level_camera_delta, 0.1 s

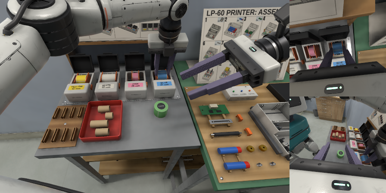R 119 249 264, -86 50 -6, -7 0 100, 66. L 75 362 461, -1 99 16, 100 0 7, 40. Base. Head 12 49. Camera 427, 0 75 66, 100 0 0

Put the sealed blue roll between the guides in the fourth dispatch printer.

L500500500500500500515 B500500500
